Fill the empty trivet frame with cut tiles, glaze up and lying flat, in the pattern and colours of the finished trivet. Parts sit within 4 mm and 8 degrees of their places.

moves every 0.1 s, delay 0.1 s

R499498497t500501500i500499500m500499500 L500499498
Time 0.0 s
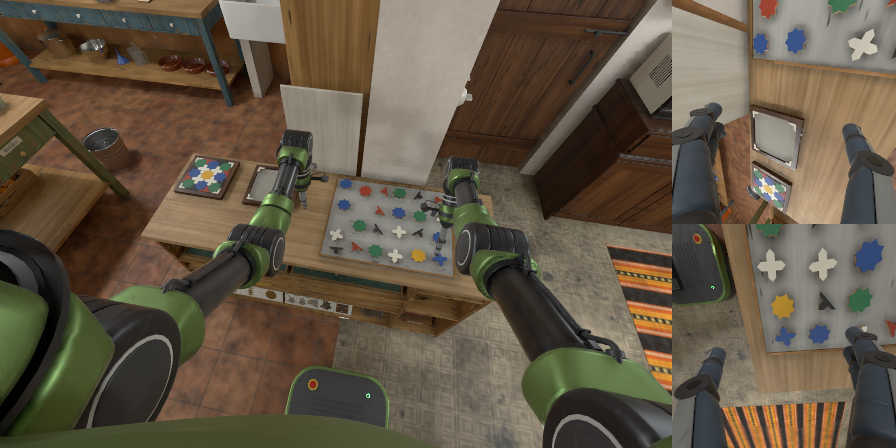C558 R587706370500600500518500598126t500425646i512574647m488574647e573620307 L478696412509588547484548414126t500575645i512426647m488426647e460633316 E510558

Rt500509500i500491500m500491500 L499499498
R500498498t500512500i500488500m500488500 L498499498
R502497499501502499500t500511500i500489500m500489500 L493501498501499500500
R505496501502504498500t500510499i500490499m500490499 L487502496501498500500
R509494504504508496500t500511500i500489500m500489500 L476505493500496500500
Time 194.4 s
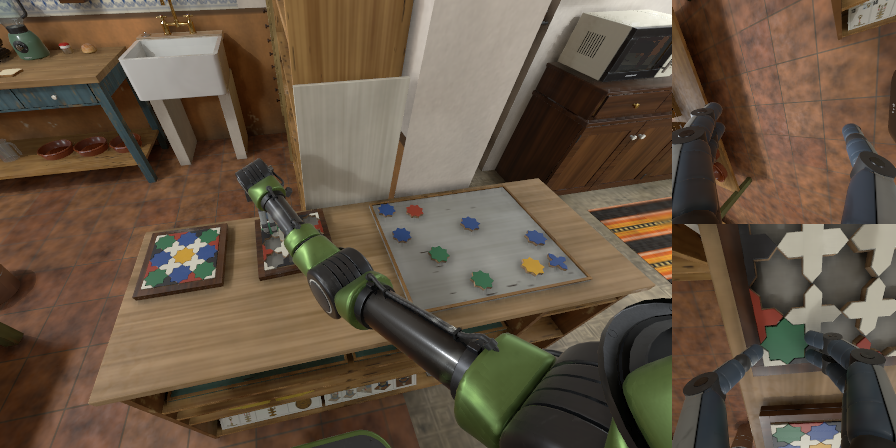C548 R445661402501600498525498403045t500468645i512530646m488531647e501611317 L370710235456590504589544491126t500575645i512426647m488426646e465655226 E488547

R537487501500506500500
R558489502500510500500
R576492502500512500500
R589495502500515500500
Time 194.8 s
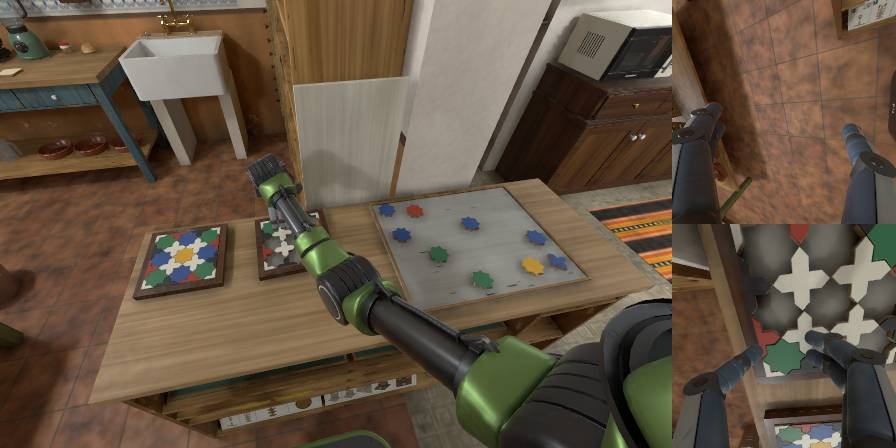C548 R455657402501600498519498402046t500468646i512531646m488531647e506617316 L370710235456590504589544491126t500575645i512426647m488426646e465655226 E488547

R595497501499516500500
R598498502499518499500
R599499502499518499500
R600499502500519499500
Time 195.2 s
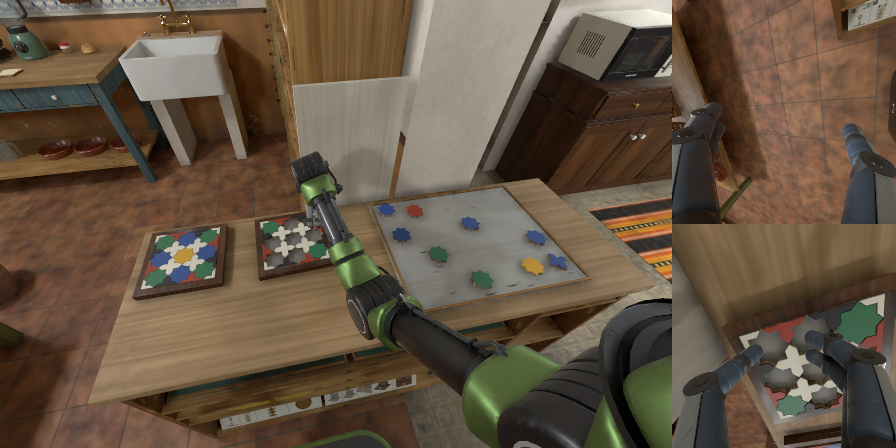C548 R485656403500600498502498400046t500468646i512531646m488531647e520629313 L370710235456590504589544491126t500575645i512426647m488426646e465655226 E488547

R600500502500519499500
R599499502500520499500
R599499502500520500500
R599499502500520500500
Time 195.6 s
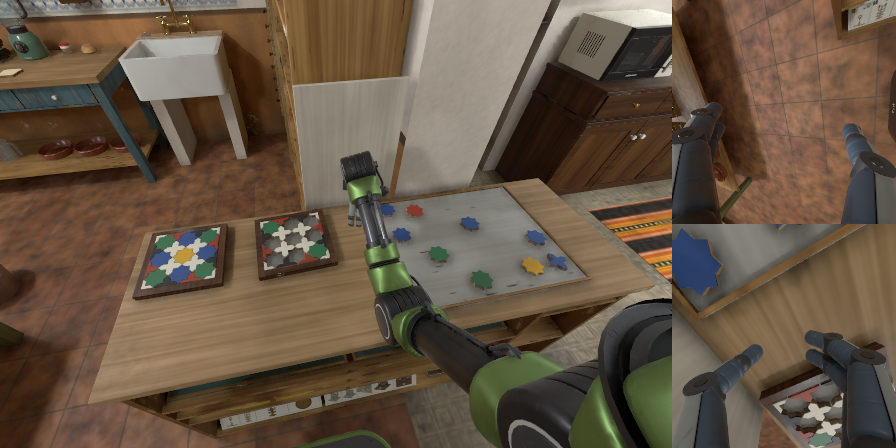C548 R518656404500600498480498402046t500468646i512531646m488531647e534635311 L370710235456590504589544491126t500575645i512426647m488426646e465655226 E488547

R599499502500520500500
R598499501500520499500
R598499501500520499500
R598499501500520499500
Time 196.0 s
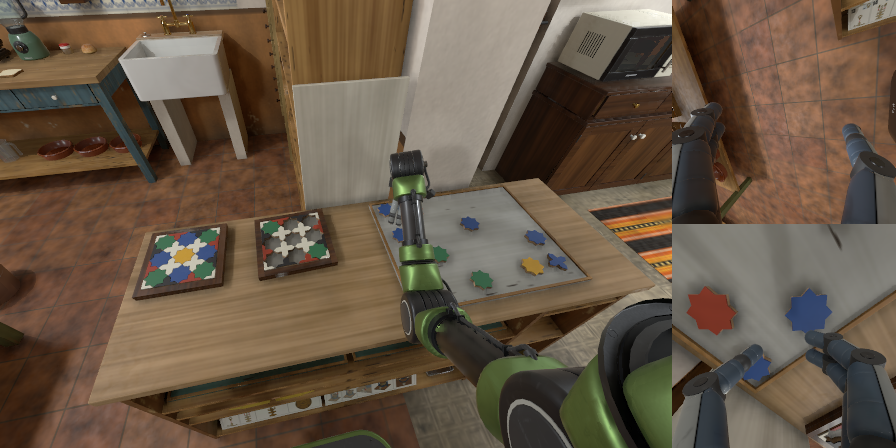C548 R550656405499600498458498409046t500468646i512531646m488531647e547636312 L370710235456590504589544491126t500575645i512426647m488426646e465655226 E488547

R598499502500520499500
R596500502500519499500
R591501502500518499500
R578502501501515499500
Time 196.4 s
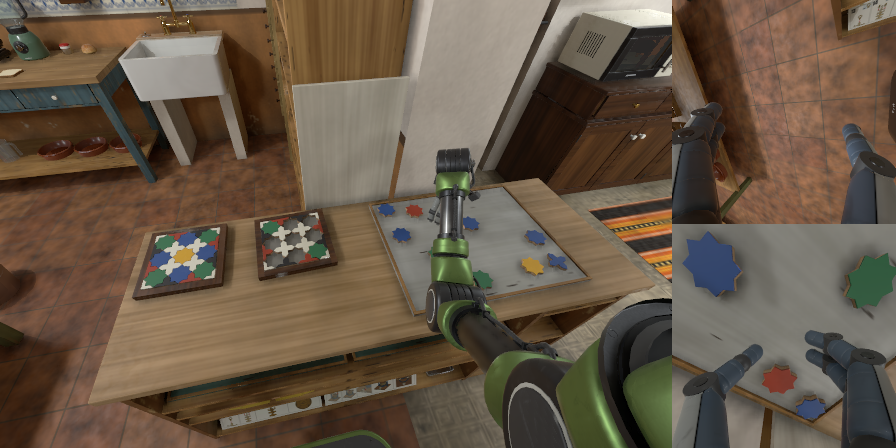C548 R583656406499600498438497421046t500468646i512531646m488531647e559633315 L370710235456590504589544491126t500575645i512426647m488426646e465655226 E488547

R562502500501512499500
R540502499
R523500499501504500500
R510500499500502500500
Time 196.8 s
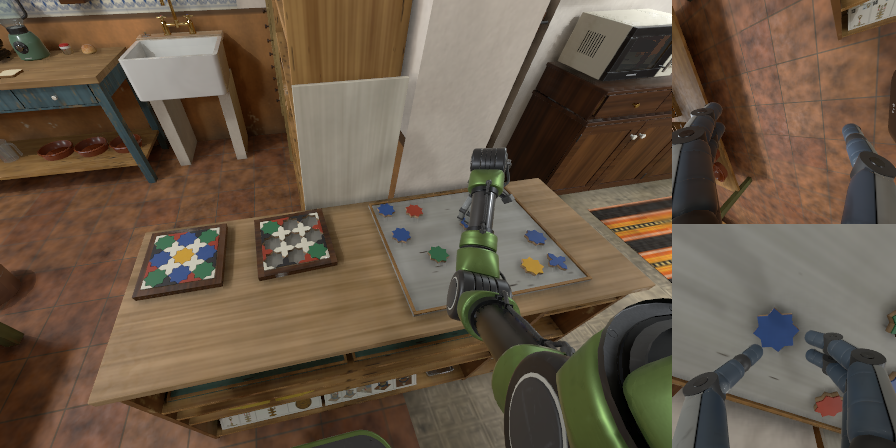C548 R605657407499600498427498432046t500468646i512531646m488531647e569628317 L370710235456590504589544491126t500575645i512426647m488426646e464655226 E488547

hold
hold
hold
hold
hold
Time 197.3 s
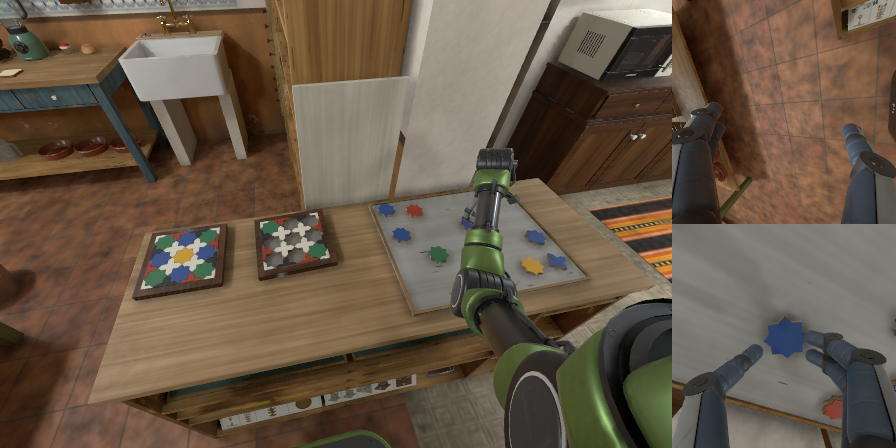C548 R608658407499600498426498433046t500468646i512531646m488531647e570627318 L370710235456590504589544491126t500575645i512426647m488426646e464655226 E488547

hold
R498498499
hold
hold
R499499499
R499499499
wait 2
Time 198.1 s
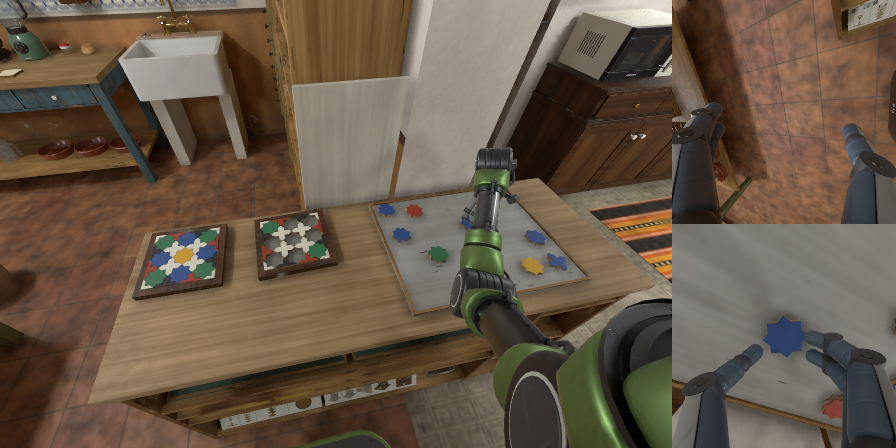C548 R608658407499600498426498433046t500468646i512531646m488531647e570627318 L370710235456590504589544491126t500575645i512426647m488426646e464655226 E488547

R499508499
R499515500501501500500
R499518500
R499514500
R500508499
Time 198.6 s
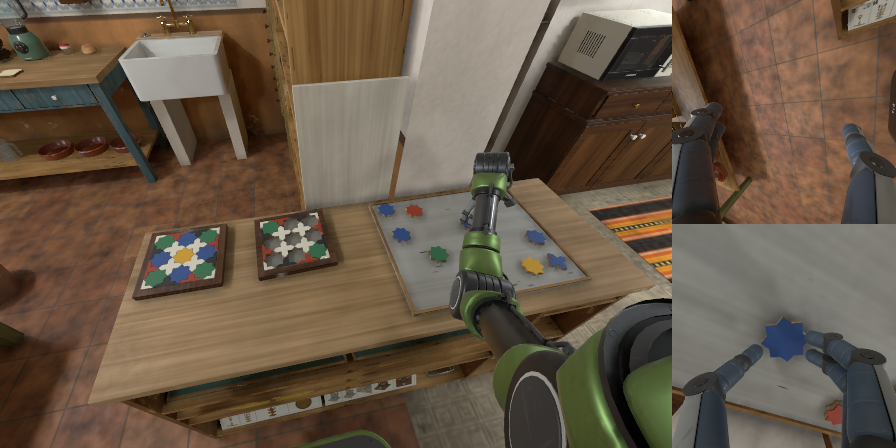C548 R608661407499600499426498433046t500468646i512531646m488531647e570628317 L370710235456590504589544491126t500575645i512426647m488426646e464655226 E488547

R500503499t500504500i500496500m500495500
Rt500505500i500495500
Rt500505500m500495500
Rt500505499m500496499
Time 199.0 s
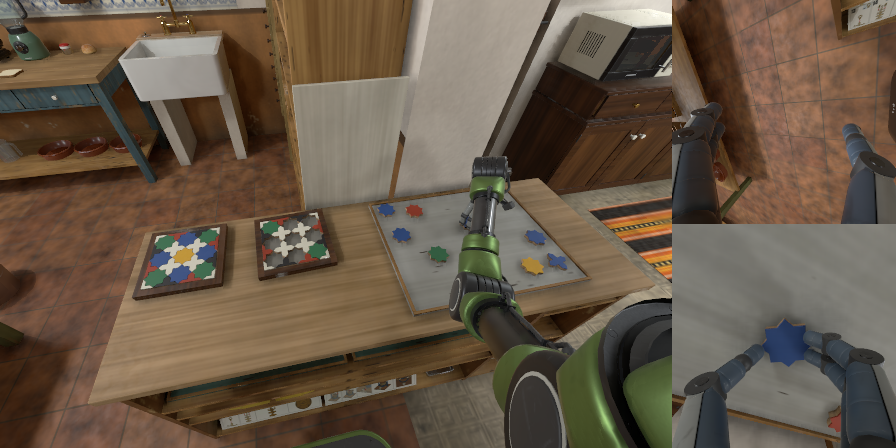C548 R608664407499600499425498433041t500470646i512529647m488528647e570629316 L370710235456590504589544491126t500575645i512426647m488426646e464655226 E488547

Rt500512497i500491498m500491498
Rt500516494i500487496m500487496
R500499499t500512496i500489497m500490497
R500492499t500510497i500491497m500491497
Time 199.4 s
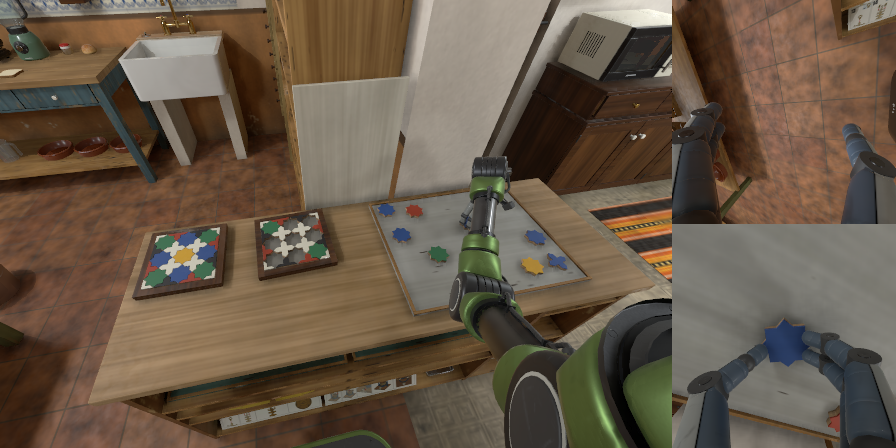C548 R608664407499600499425498433037t500473645i512528647m488527647e570629316 L370710235456590504589544491126t500575645i512426647m488426646e465655226 E488547

R499484499t500508498i500492498m500492498
R496478499500499500500t500506499i500494499m500494499
R491478499500498500500
R478482499500496500500
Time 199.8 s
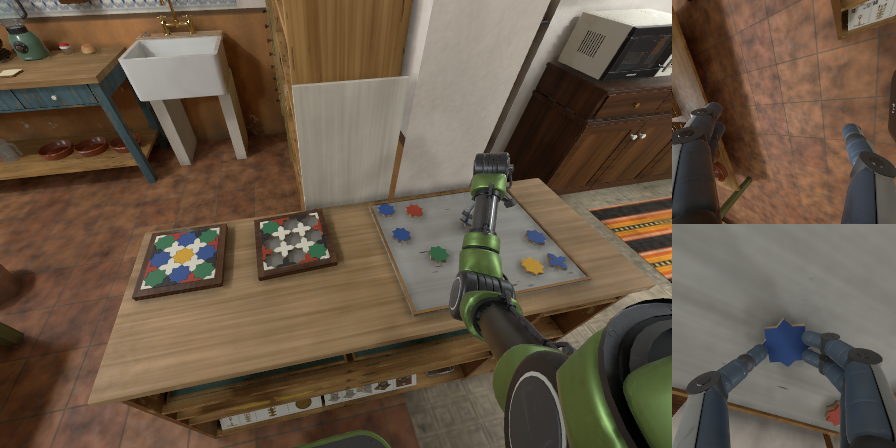C548 R607660407499600499426498433037t500473645i512528646m488527647e570628317 L370710235456590504589544491126t500575645i512426647m488426646e464655226 E488547

R464487499500493500500
R445493498500489500500t500506499i500495499m500495499
R430496498500485500500t500505499
R419498498500483500500i500496499m500496499
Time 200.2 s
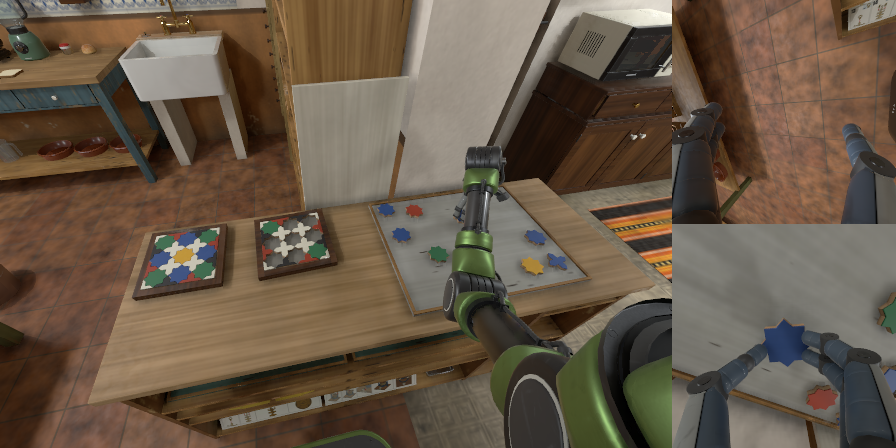C548 R597656407499600499430498428037t500473645i512527647m488527647e565630317 L370710235456590504589544491126t500575645i512426647m488426646e464655226 E488547

R414499498500482500500
R413499498500481500500t500504499
R412499498500481500500
R412499497500480500500m500497499
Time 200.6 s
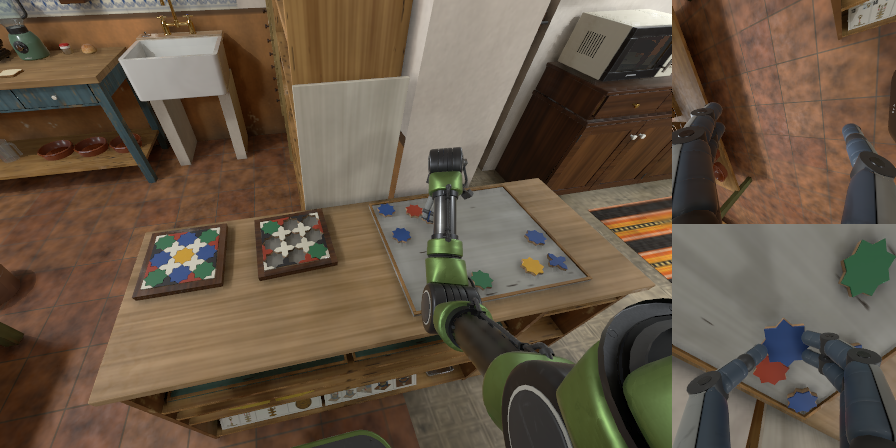C548 R570655407500600499446499416037t500473645i512527647m488527647e554634314 L370710235456590504589544491126t500575645i512426647m488426646e465655226 E488547

R412499497500480500500i500497499
R412499498500480501500
R412499498500481501500
R412499498500481501500i500496499
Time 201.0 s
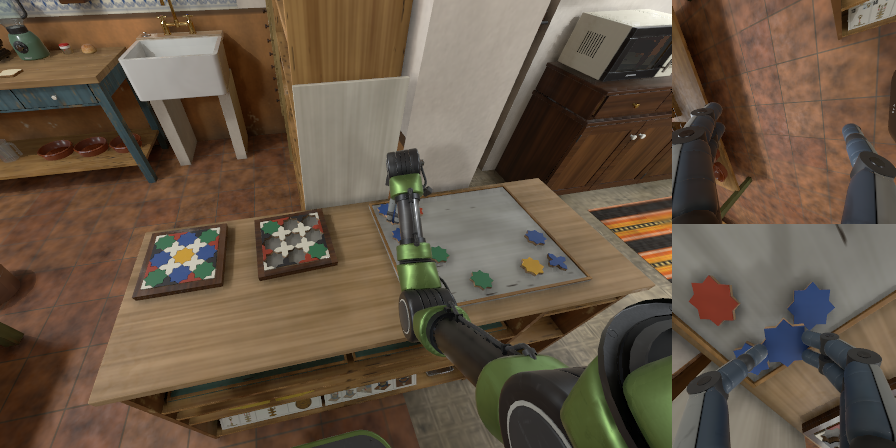C548 R541655406500600499467499406037t500473645i512527647m488527647e543635312 L370710235456590504589544491126t500575645i512426647m488426646e465655226 E488547

R413499498500481500500m500496499
R413499498500481500500t500505499
R413500497500481501500
R412499498500482501500t500506499i500495499m500495499
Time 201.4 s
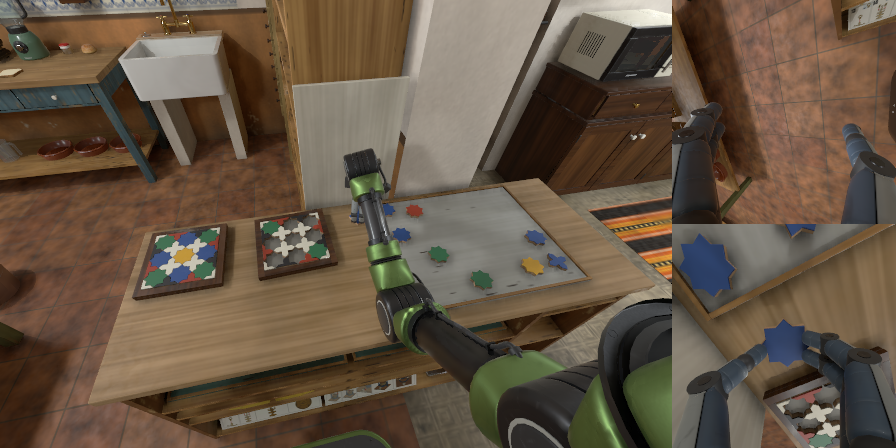C548 R512655406501600498488499401037t500473645i512527646m488527647e531633313 L370710235456590504589544491126t500575645i512426647m488426646e465655226 E488547

R413500497500482501500t500507498
R415500498500483501500t500508497i500494498m500494498
R420502497500484501500
R431503498500487501500t500508498
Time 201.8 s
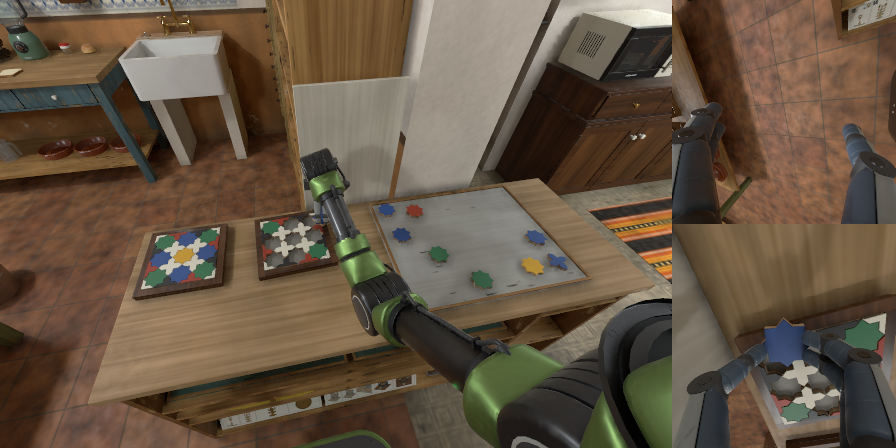C548 R483656406501600498509498400037t500473645i512528646m488527647e519626315 L370710235456590504589544491126t500575645i512426647m488426646e465655226 E488547

R445504498501490500500t500510498i500492498m500492498
R464504498501493500500t500511497i500490498m500490498
R480503498t500512497
R492501499500498501500
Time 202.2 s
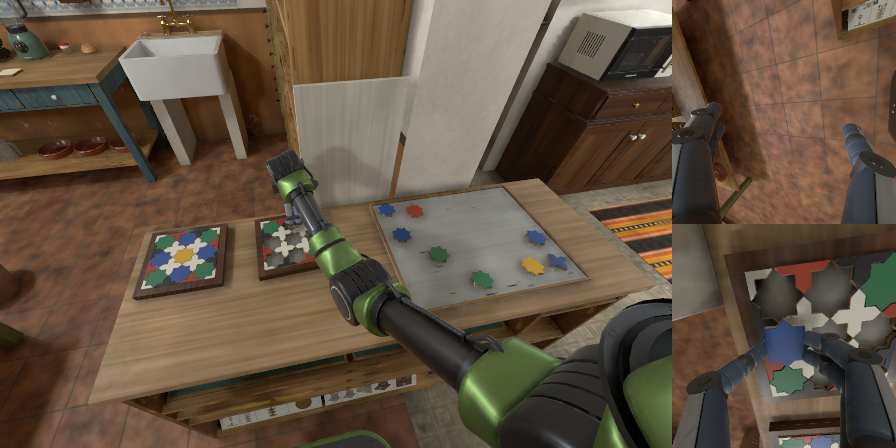C548 R463657405502600498522498402037t500473645i512528646m488527646e510619317 L370710235456590504589544491126t500575645i512426647m488426646e465655226 E488547

Rt500507498i500494498m500494498
hold
Ri500494499
hold
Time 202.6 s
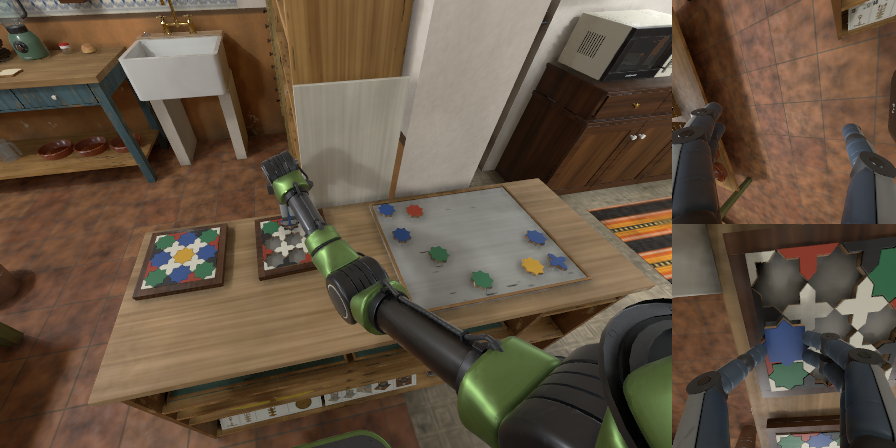C548 R460658405501600498524498403037t500473645i512528646m488527646e509618317 L370710235456590504589544491126t500575645i512426647m488426646e465655226 E488547

Rt500508498i500493499m500493499
Rt500507498
Ri500494498
Rm500494498
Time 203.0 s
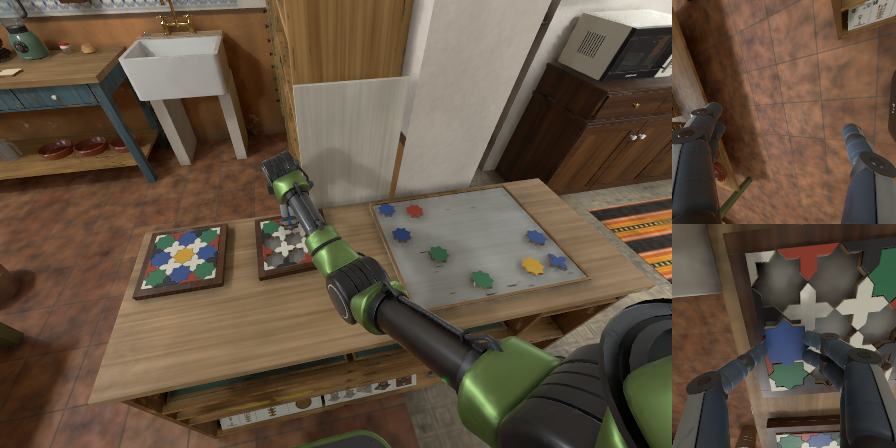C548 R460658405501600498524498403037t500473645i512528647m488527647e509618317 L370710235456590504589544491126t500575645i512426647m488426646e465655226 E488547

hold
R502499499
hold
Rt500508498m500493498
